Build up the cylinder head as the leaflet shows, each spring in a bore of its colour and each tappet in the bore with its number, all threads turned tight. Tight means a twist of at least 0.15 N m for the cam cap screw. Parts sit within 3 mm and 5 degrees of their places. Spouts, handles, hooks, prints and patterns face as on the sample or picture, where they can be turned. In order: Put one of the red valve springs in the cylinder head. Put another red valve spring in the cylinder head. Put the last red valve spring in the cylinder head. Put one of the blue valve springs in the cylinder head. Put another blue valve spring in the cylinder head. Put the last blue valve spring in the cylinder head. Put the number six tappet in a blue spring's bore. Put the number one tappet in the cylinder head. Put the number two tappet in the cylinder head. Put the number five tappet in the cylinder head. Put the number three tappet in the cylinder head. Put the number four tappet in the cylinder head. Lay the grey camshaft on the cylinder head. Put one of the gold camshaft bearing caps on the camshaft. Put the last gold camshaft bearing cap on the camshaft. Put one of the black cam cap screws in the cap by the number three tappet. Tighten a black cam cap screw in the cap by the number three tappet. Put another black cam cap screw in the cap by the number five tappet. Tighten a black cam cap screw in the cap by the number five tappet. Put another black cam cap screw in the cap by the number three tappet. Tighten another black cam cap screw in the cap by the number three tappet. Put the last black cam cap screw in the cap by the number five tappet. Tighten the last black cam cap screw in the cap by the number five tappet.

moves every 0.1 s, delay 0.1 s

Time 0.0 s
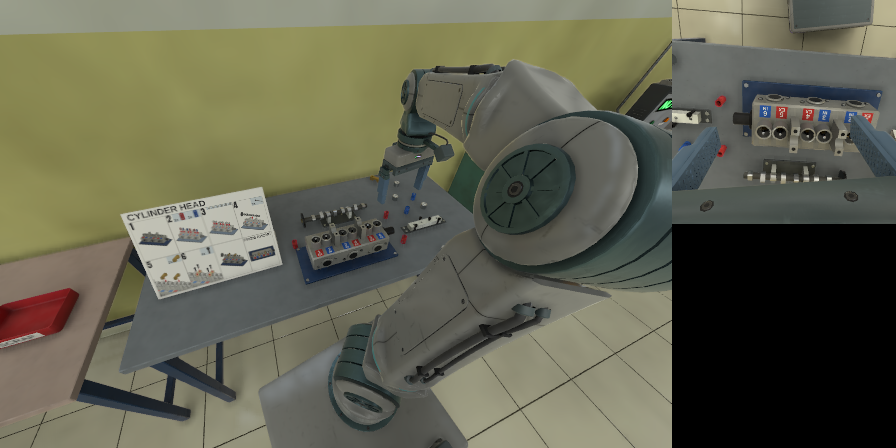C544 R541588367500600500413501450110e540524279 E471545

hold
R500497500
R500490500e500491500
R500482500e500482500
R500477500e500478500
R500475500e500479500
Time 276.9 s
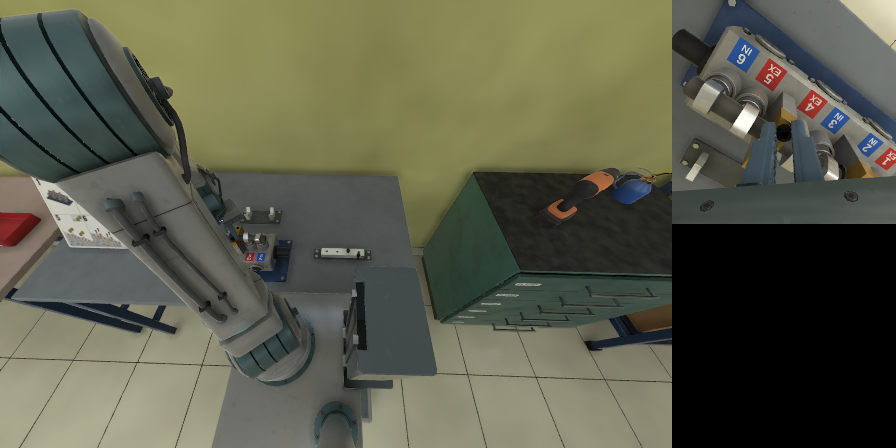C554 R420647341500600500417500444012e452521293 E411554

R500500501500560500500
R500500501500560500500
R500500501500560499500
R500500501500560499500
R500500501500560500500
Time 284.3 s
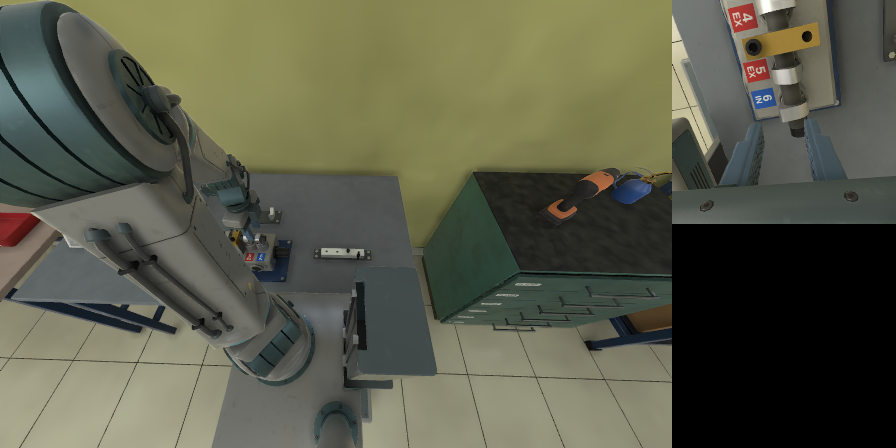C554 R441642344500600500505500600034e457519285 E411554

R549516506500462499500
R549517506500463500500
R549517505500463500500
R549517505500463499500
R548516505500463499500
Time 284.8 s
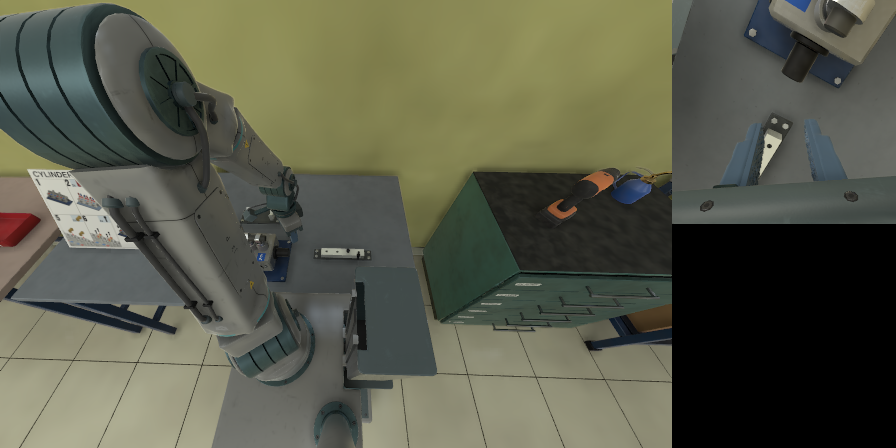C554 R467651347500600500441500581034e459521293 E411554

R548516506500463500500e519508527
R549517506500462500500e525509527
R549519505500462500500
R547521505500461500500
R546523505500460500500
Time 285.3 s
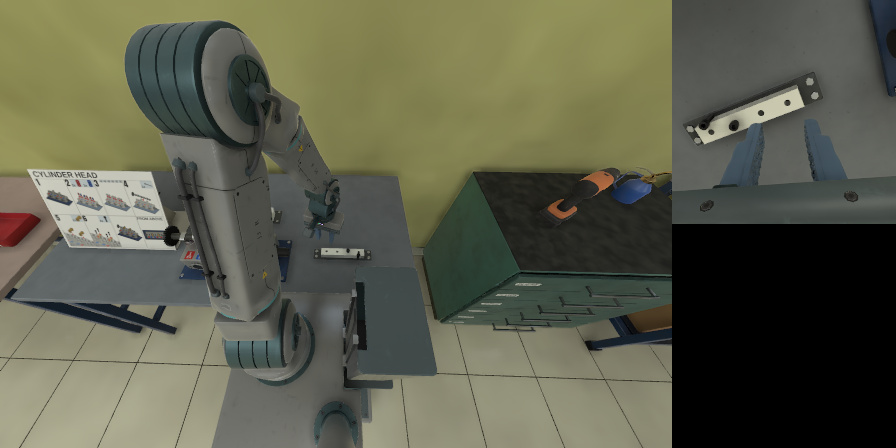C554 R496661350500600499401500517034e473527311 E411554

R543527504501459499500
R537531503501459499500
R524529502500467500500
R512523502500477500500
R504513501500488500500
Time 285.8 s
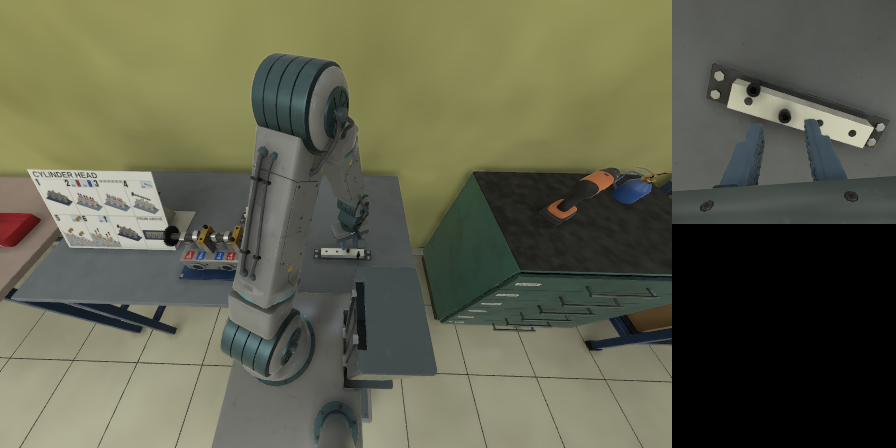C554 R512676352500600500411500455034e492537322 E411554

hold
R500500499
hold
hold
hold
R498506500
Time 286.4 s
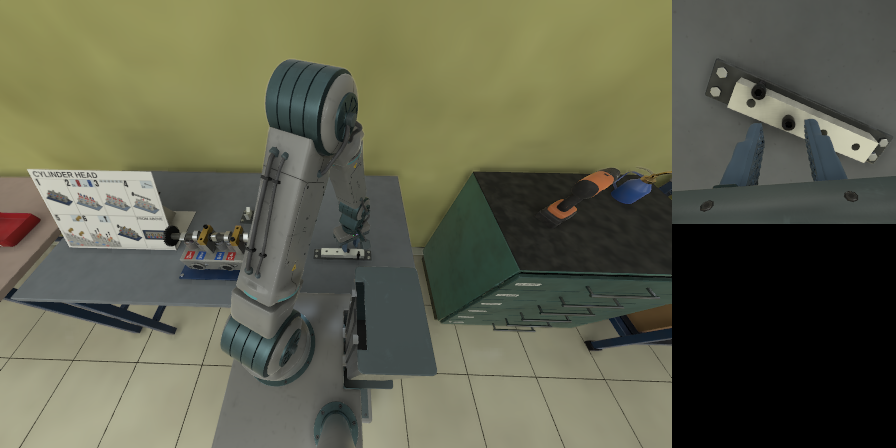C554 R512677352500600500412500452034e493538323 E411554

R496513500
R497516500501499500500
R498514500
R499508500500500500500
hold
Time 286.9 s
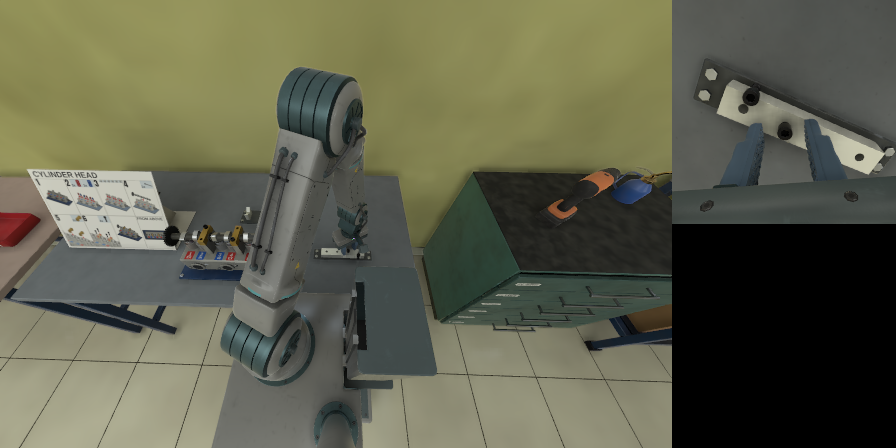C554 R511683352500600500413500451034e495541326 E411554

R500500500
hold
hold
hold
R500500500500500500466
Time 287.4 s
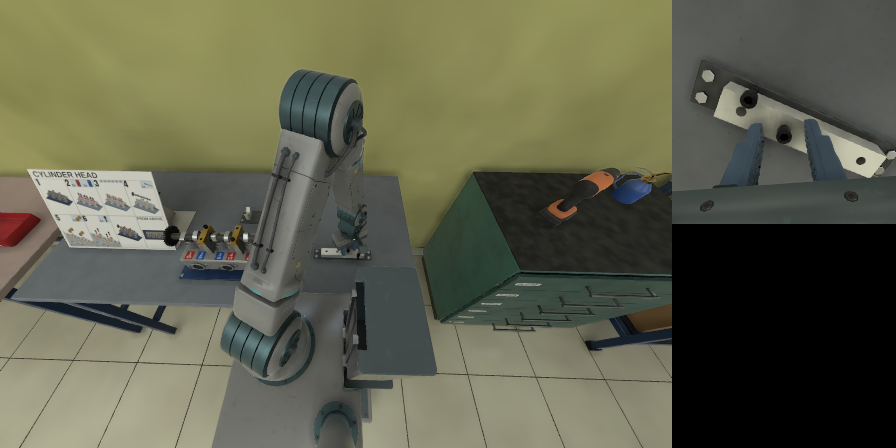C554 R511684352500600500412500452034e495542327 E411554

R500500500
hold
hold
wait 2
R500489500
R500477500500498500500
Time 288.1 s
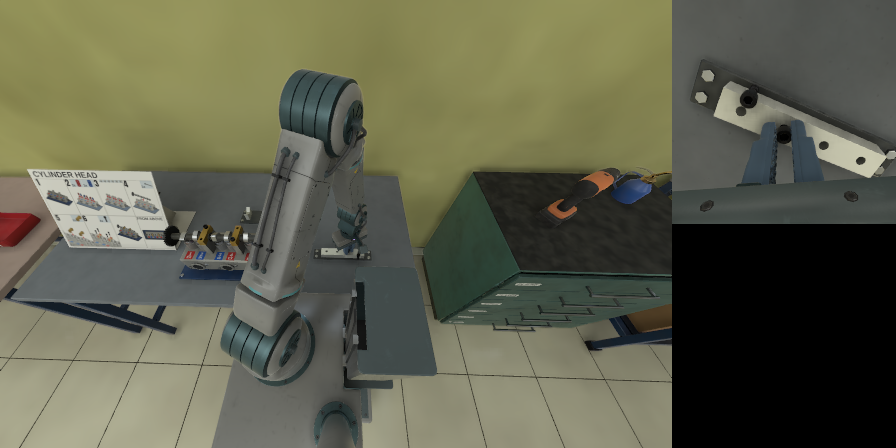C554 R511684352500600500412500452012e495541326 E411554

R498466499500489500500
R495459499500479500500
R487455499500469500500
R477456498500461500500
R468461497499458500500
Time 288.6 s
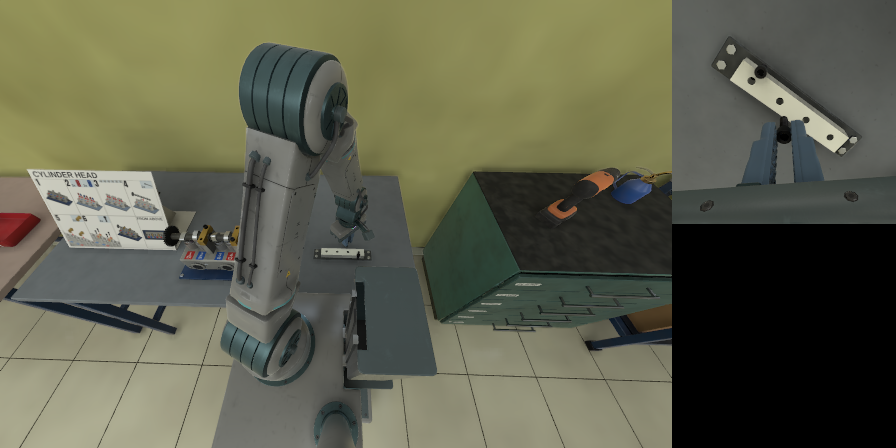C554 R508665352500600500430500429012e488530312 E411554

R461466497499458500500
R456473497500460500500
R452478496500462500500
R450483496500463500500
R449486496499464501500
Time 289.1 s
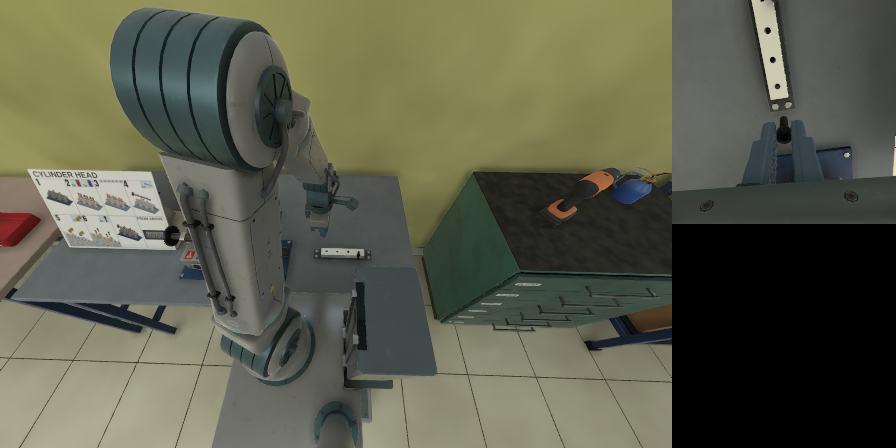C554 R487648350501600500498500400012e476521295 E411554

R449487496499466501500
R449487496500466501500
R449487496500466501500
R449487496500466500500
R449488497500466500500
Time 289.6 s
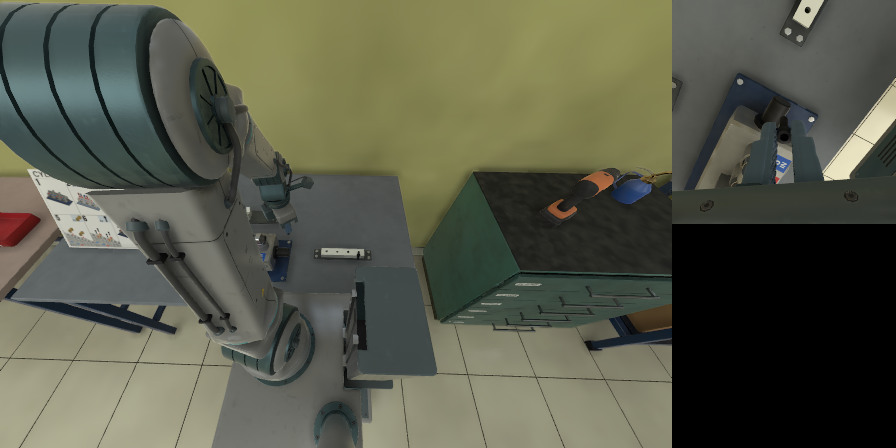C554 R459641347501600500560500420012e468519286 E411554

R449488497500466501500
R449487496499466501500
R449487496500466501500
R449488496500466500500
R449489496500465500500e497502514
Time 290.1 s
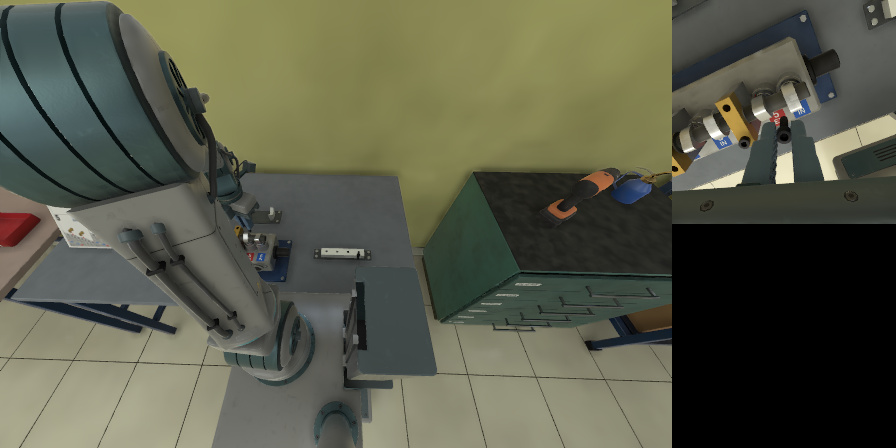C554 R432634345500600501596500472012e463519284 E411554

R448490496499463501500
R449493497499462501500
R449501496500459500500
R454508496500458500500
R468514498500465501500
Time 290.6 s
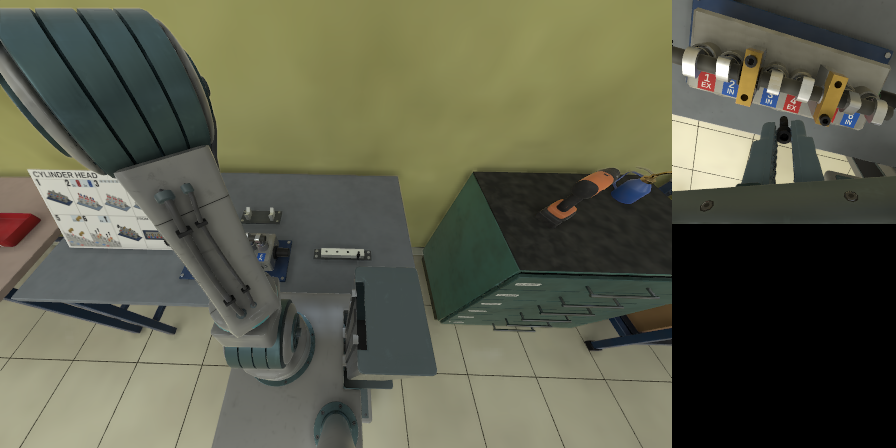C554 R404630342501600500591499541012e460522296 E411554

R484517499500475501500
R495512499500487501500
hold
hold
hold
